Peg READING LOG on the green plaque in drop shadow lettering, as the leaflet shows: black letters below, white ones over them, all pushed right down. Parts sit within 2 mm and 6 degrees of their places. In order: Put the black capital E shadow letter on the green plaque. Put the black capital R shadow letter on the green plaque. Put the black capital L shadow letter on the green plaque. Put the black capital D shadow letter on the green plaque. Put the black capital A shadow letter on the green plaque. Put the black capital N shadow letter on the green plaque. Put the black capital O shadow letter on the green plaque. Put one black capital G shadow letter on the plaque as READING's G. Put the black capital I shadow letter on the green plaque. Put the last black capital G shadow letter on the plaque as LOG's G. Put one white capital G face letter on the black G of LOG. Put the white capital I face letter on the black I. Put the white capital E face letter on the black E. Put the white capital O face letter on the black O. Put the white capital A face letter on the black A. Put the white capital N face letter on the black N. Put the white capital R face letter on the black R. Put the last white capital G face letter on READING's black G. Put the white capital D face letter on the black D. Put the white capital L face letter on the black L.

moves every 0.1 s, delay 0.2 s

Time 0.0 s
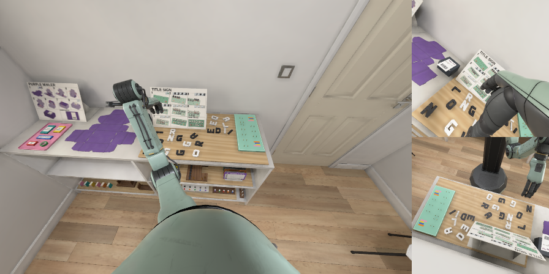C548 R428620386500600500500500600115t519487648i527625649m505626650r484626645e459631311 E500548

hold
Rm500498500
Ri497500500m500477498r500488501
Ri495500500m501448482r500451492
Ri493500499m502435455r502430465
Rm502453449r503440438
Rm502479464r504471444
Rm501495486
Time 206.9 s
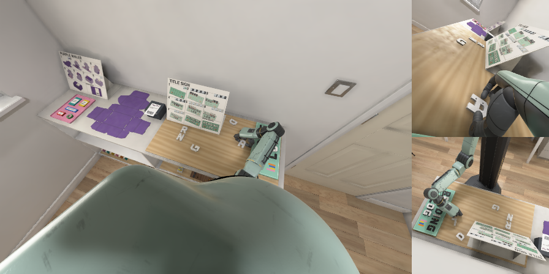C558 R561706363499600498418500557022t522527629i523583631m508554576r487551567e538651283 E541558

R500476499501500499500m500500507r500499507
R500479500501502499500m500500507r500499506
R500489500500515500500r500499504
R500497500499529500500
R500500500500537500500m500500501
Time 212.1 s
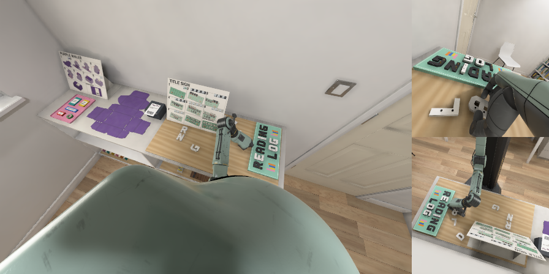C558 R561702362514597522584500446019t522530629i523583631m508553580r487550572e512658278 E541558

R509482495500484500500
R511491495500482500500m500501498r500501498
R511497494500482500500r500501498
R510500494500482499500
R509500495501482499500
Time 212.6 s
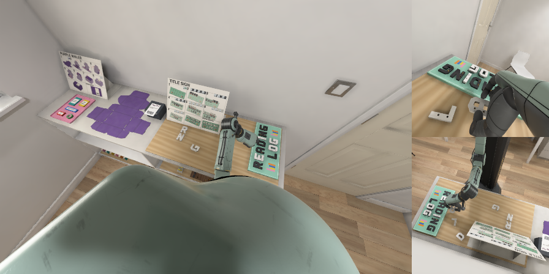C558 R566694359506597524597501475019t522530629i523583631m508554576r487551568e513661269 E541558

R510500495501482500500
R510500494501481500500
R510500494501481500500
R510500495500482500500
R510500495500482500500
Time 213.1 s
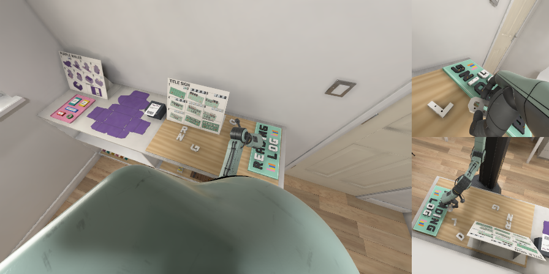C558 R571694356496597525599501511019t522530629i523583631m508554576r487551567e513664258 E541558

R510500495501482500500
R510500494501482500500
R510500495500482500500
R510500495500482500500
R510500495501482500500
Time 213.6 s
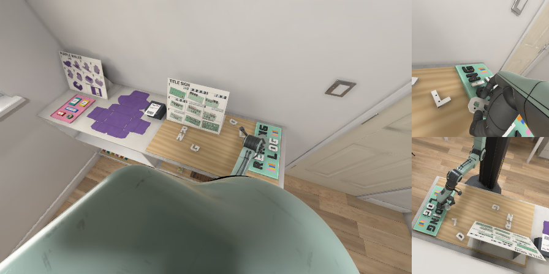C558 R575694354489597523591501542019t522530629i523583631m508554576r487551567e514664254 E541558

R510500495500482500500
R510499495500482499500
R510499496500482500500
R509500495500482500500
R510500495500482500500
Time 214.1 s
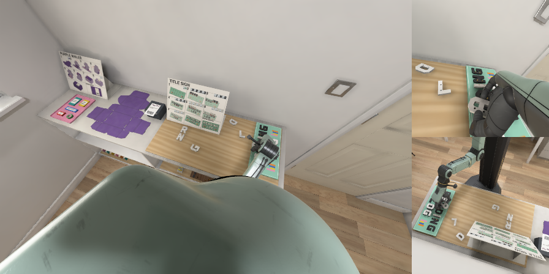C558 R580694351482597517571501571019t522530629i523583631m508554576r487551567e518664254 E541558

R510501495500482500500
R509501496500482500500
R509502496500483500500
R508505496500485501500
R506509497500489501500
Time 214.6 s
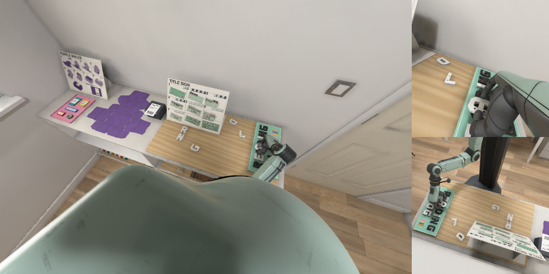C558 R585695348477597511543500590019t522530629i523583631m508554576r487551567e527662258 E541558

R503511499500494500500t502509496i501492497
R501510499
R500505500
hold
R500500500
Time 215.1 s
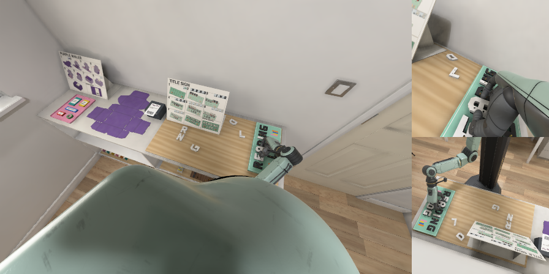C558 R587699347476597508532500595019t524530629i523583631m508554576r487551567e530661260 E541558

hold
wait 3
R500500500501500503500
R501501500502499507500
R502501500503498509500
R502500499503498509500t499509497
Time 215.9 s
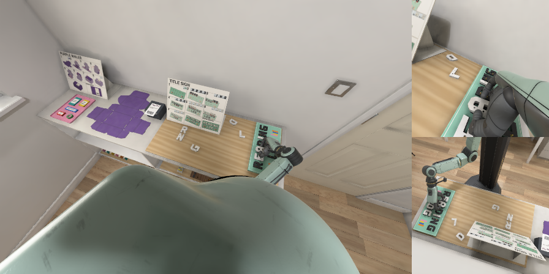C558 R587700347469595510531500595019t524530629i523583631m508554576r487551567e531660260 E541558

R502500499503499508500
R502500500502499507500
R501502500501499505500
R501503501
R500503500
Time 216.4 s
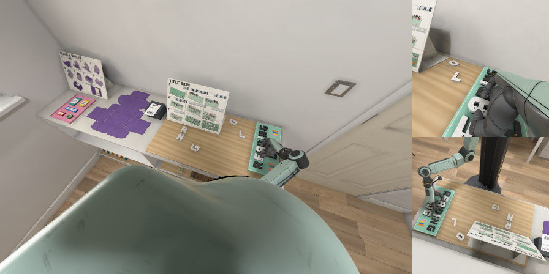C558 R587700347458590512529501596019t523530629i523583631m508554576r487551567e536659262 E541558

R500503500
hold
hold
hold
R500502500501500500500
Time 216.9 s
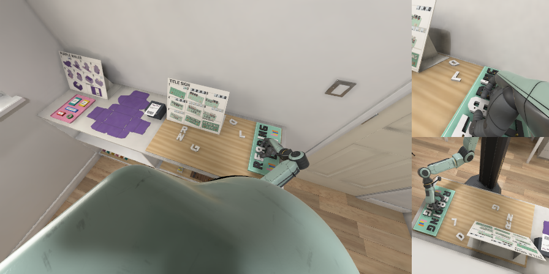C558 R587701347458590512529501596019t523530629i523583631m508554576r487551567e536659262 E541558

R500504499502500501500
R500503499502500501500
hold
hold
R500500500t500505499i500495499
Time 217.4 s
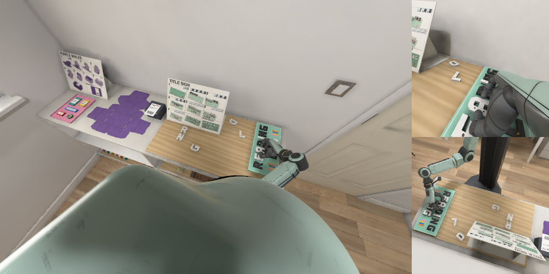C558 R587702347457589515529499596019t523530629i523583631m508554576r487551567e536659261 E541558

Rt500500501i500499500
R500499500t500499500i500501500
R500497500
R500493500t500498500i500502500
R498488500500501500500t499495500i499504500m500499505r500498505
R486486502500505500500m500500507r500499506
R472487505500510501500m500500507r500499506
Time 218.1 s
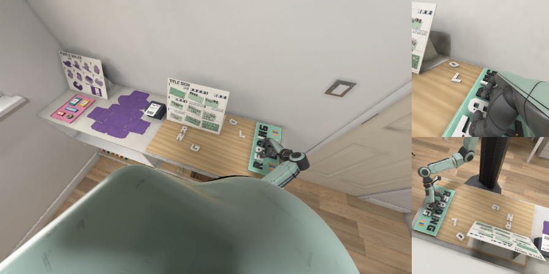C558 R586698347457589515531498595024t523526629i522586631m508553579r487550570e536659261 E541558

R458491508500514501500m500500507r500499507
R450495509500517500500m500499506r500499506
R447499510500518501500m500499505r500499505
R448500510501518501500
R452500509501517501500
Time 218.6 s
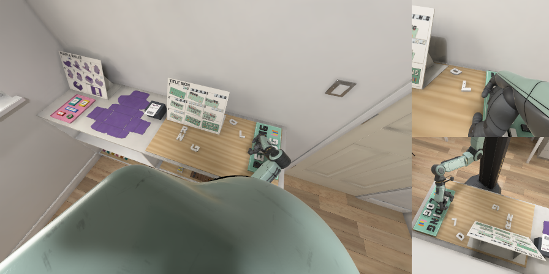C558 R565694352462589525555500584026t522525629i522588631m508553588r487549578e515664250 E541558

R456500507501515501500
R459500507501514501500
R462500507501513501500
R464500507501513501500
R464501507500513501500
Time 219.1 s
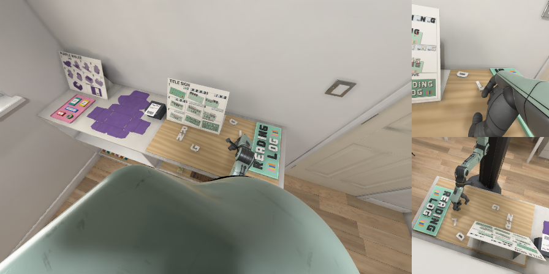C558 R541694357471588536577499564026t522525629i522588631m508552589r487549579e504665236 E541558

R464501507500512501500
R464500508500512501500
R463500508500512501500
R462500508500513501500
R462500508501513501500
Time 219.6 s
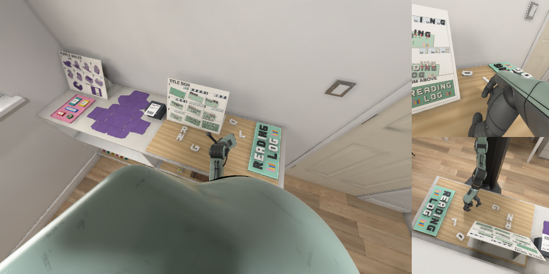C558 R521694361480588543590499543026t522525629i522588631m508552589r487549579e506665236 E541558

R459500509500514501500
R456501509500515501500
R452501510500516501500
R449500511500517501500
R447500512499518501500
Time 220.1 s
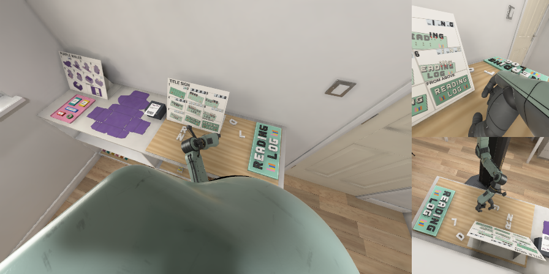C558 R498694366493587549599499515026t522525629i522588631m508552589r487549579e502665251 E541558

R447501512499518501500
R449501511499517501500
R453501510499516501500
R458502510499514501500
R465506508499512501500
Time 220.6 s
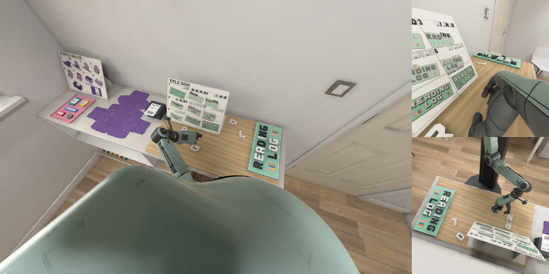C558 R471695372510586549598499481026t522525629i522588631m508552589r487549579e483656275 E541558

R471509507499510501500
R473511506500509501500
R480516504500507501500
R489524502
R497523501
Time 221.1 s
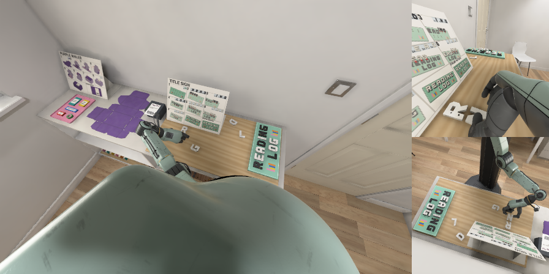C558 R455700376520586547593499463026t522525629i522588631m508552589r487549579e467643290 E541558

R500514500
R501506500
R500502500500500501500
R500501500
hold
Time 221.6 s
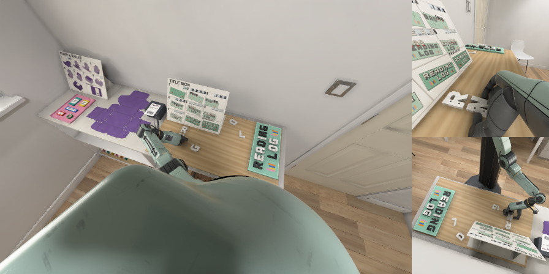C558 R454708376519586547593500462026t522525629i522588631m508552589r487549579e465641292 E541558

hold
Rt500501500i500499500
Rt500504500i500496500
R500499500t500508500i501494500
Rt500510500i501494500
Rt500503500i501494500
Rt500498499i500497499
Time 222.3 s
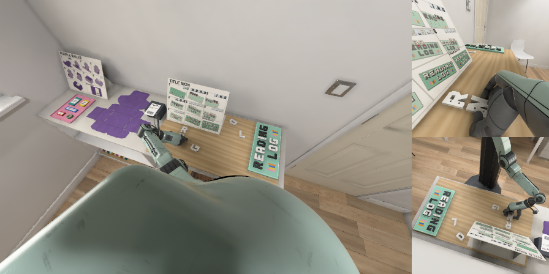C558 R454707376519586547593500462019t522530629i523583631m508552589r487549579e466642292 E541558

Rt501501498i501494497m500500497r500500498
Rt501507497i501492496m500500496r500500496
hold
Rt500510497i501491497m500500496r500500496
Rt500507498i501493498m500500496r500500497
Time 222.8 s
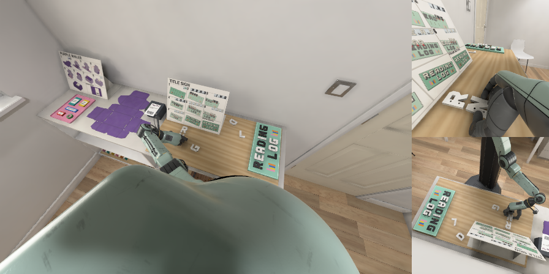C558 R454708376519586547593500462019t523529629i523582630m508552586r487549576e466642292 E541558

R500497500t500505498i501495499m500500496r500500497
R500494500m500500496r500501497
R501486499m500500496r500501497
R503476499500499500500t500504498r500501497
R512475500500496500500i501494498m500501497
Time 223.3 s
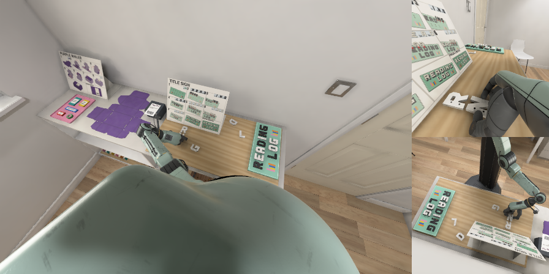C558 R454704376519587546593500462019t523529629i523582631m508553579r487549571e466643291 E541558

R524482501500493500500t500505498i501493497r500501498
R532487500500490500500t500506498i501492497m500501498
R538491500500488499500t500507497r500502498
R545496499501486499500t500508497i501491496
R550499499501484500500t500509497i501490496
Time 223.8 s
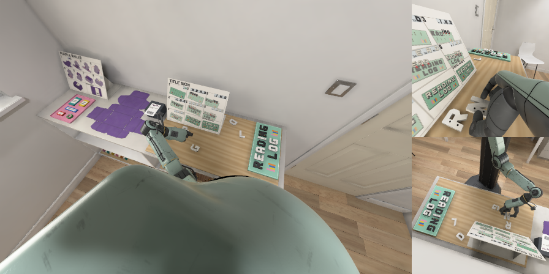C558 R467695376511587548597501477020t523529629i523582631m508554576r487551568e479653281 E541558

R553499499501483499500i502490496
R554500500501483499500
R553501500501483499500
R552500500501483500500
R552500500501483500500
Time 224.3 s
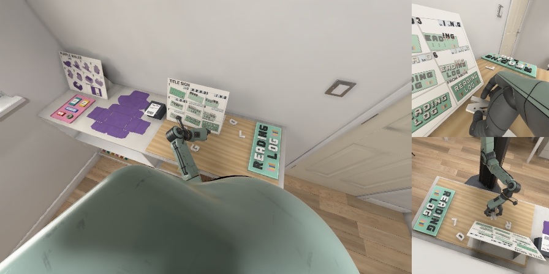C558 R495694376495587549600501509019t522529629i523582631m508554576r487552567e498663262 E541558

R551500501501484499500
R548500501501485499500
R546500501501486500500
R546501502501486500500
R547501502501486500500
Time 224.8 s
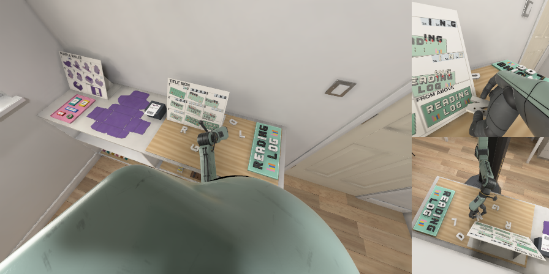C558 R521694376480587545592501539019t522529629i523582631m508554576r487552567e506665251 E541558

R548501502501486499500
R548500503501485499500
R549500503501485500500
R550500503501486500500
R551500503500485500500
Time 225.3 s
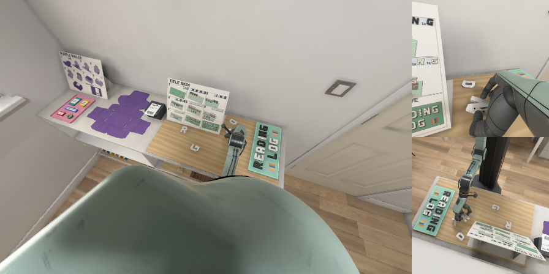C558 R550695377466586537575501566019t522529629i523582631m508554576r487552567e512664255 E541558

R552500503500485499500
R552499503500485499500
R552500503500485500500
R550500503500485500500
R546500503500486499500
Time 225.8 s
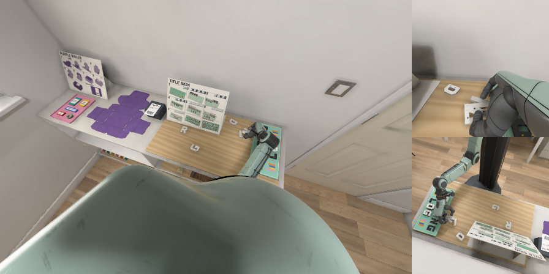C558 R578695378456586526552501585019t522529629i523582631m508554576r487552567e531658270 E541558

R542501503500488499500
R536504502500490499500
R530507502500492499500
R519509501500495499500
R507510501
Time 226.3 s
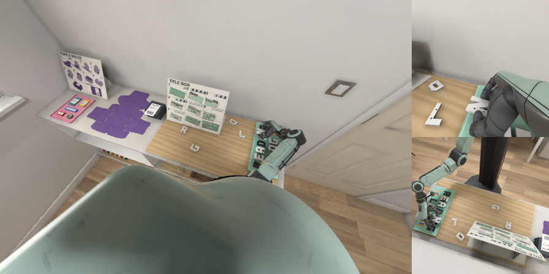C558 R596697379452586517534501594019t522529629i523582631m508554576r487552567e553644282 E541558

R500507500
Rt501508497
Rt501505498i500494498
Rt501504498i500495498
hold
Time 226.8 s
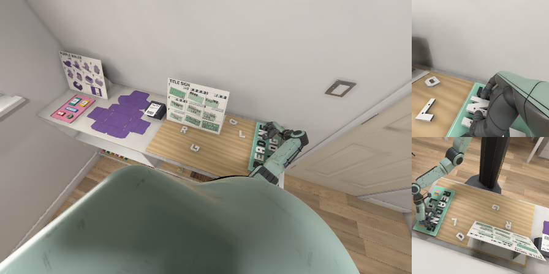C558 R598699379452586516533500594020t523529629i523582631m508554576r487552567e555642284 E541558

Rt500504498r500500501
Rm500500501
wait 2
R501500500500498500500
R501500500500496500500
R501501501
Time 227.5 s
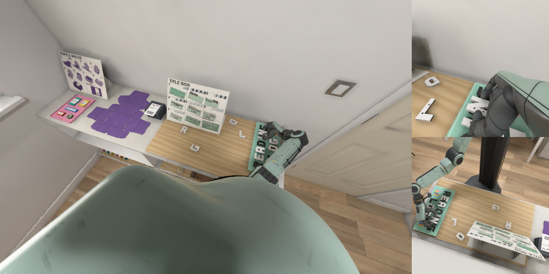C558 R598700379453587516533500595020t523529629i523582631m508554577r487552568e555642284 E541558

R501503501
R500503501
R500503500
hold
hold
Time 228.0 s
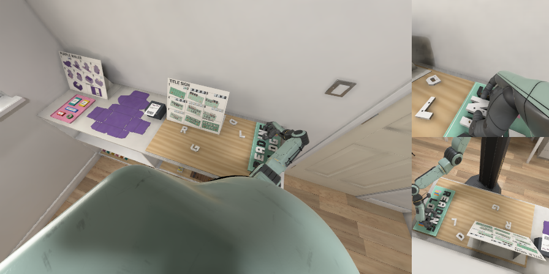C558 R598701380452586515530500595020t523529629i523582631m508554577r487552568e557640285 E541558

hold
R500502499501500501500
R500503499
R500502500501500500500
hold
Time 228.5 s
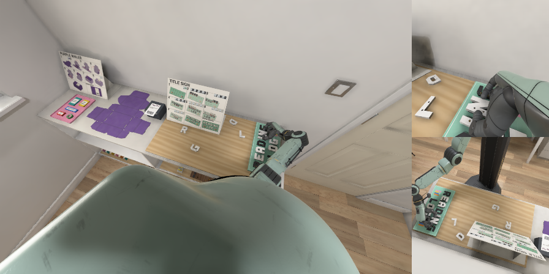C558 R598702379451586515530500596020t523529629i523582631m508554577r487552568e557640285 E541558

Rt498504498i501494497
Rt498505498i501493497m500500499
Rt499504499i501495498
R500500500t500501500i500498500m500500499
Rt501500500i500500501m500500501
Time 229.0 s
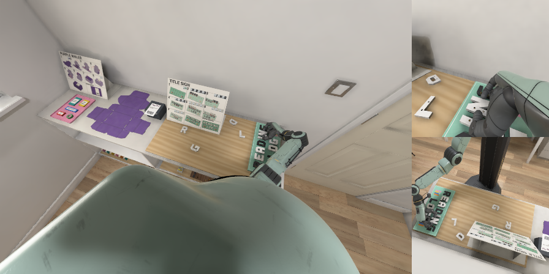C558 R598702380452586516530499595020t523529629i523582631m508554576r487552568e557640285 E541558

R500499500t501499500i500501500m500500501
R500497500t500498500i500502500
R500492500t500497500i500503499m500500502r500499502
R498488500t498495500i499505500m500499506r500498505
R490486500500503500500t499497499i500504499m500498509r500497508
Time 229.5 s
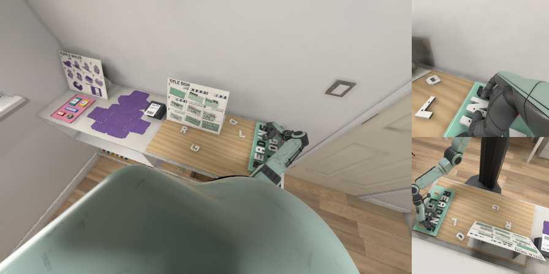C558 R598700379452586516530499595022t524527629i523584631m508554577r487552569e557641285 E541558

R480486499500506501500t499499500m500499509r500498508
R472489498500509500500m500500506r500499506
R466492498500510500500m500501504
R463494498500511501500r500500502
R459494499500513501500m500500501
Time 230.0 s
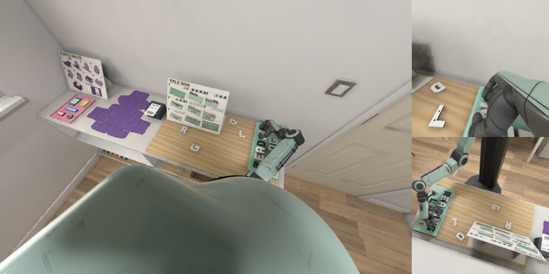C558 R587693379454586522542499591026t522525629i523588630m508552588r487549579e543651277 E541558

R453495498500515500500
R449495498500516500500
R447494498500516500500
R447494498500516501500
R447494498500516501500
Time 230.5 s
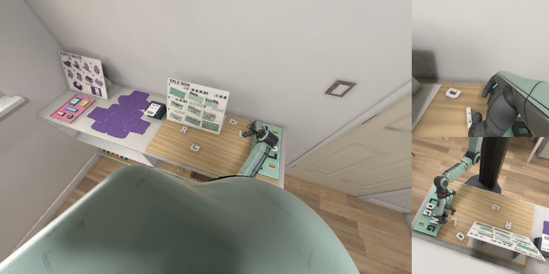C558 R562690379463586534566499575026t522525629i523588630m508553589r487549580e521662263 E541558

R449495498499515500500
R452495498499515500500
R453495499500515501500
R454495499500514501500
R455495498500514501500
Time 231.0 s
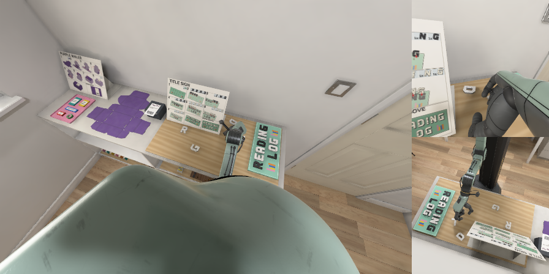C558 R534687378475586544586499551026t522525629i523588630m508553589r487549580e509664253 E541558

R455494499500514501500
R454495500499514500500
R453496500499514500500
R452496499499514501500
R460496499499512501500
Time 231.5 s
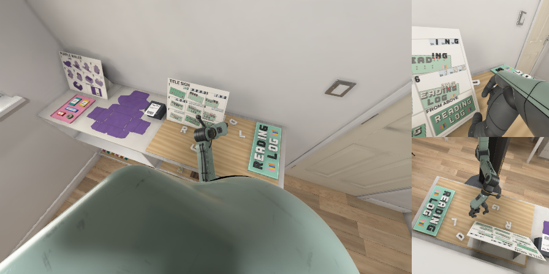C558 R507683377490586550597499523026t522525629i523588630m508553589r487549580e503664257 E541558

R470497500499509501500
R483499501499505501500
R494500501499502501500
hold
hold
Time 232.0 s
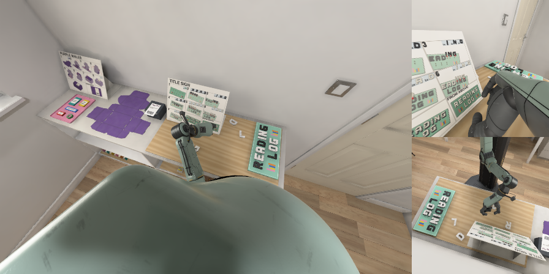C558 R496682377495586551599499510026t522525629i523588630m508553589r487549580e498662265 E541558

hold
hold
R500501500
R500506500e500507500
R500515500e500516500
R500521500e500521500
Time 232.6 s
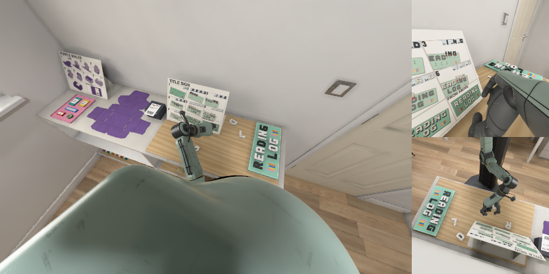C558 R496682377495586550599500511026t522525629i523588630m508553589r487549580e497661265 E541558

R500522500e500521500
R500521500e500520500
R500515500e500517501
Re500509501
hold
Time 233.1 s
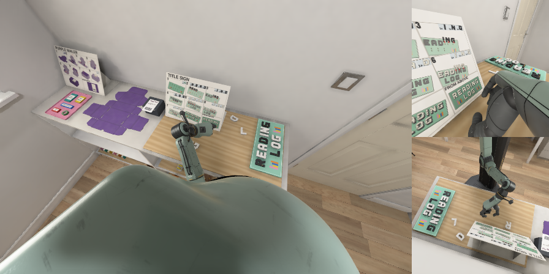C558 R496682377495586550599500511026t522525629i523588630m508553589r487549580e497662265 E541558

hold
R500501499
hold
R499500501
R492500504500503500500
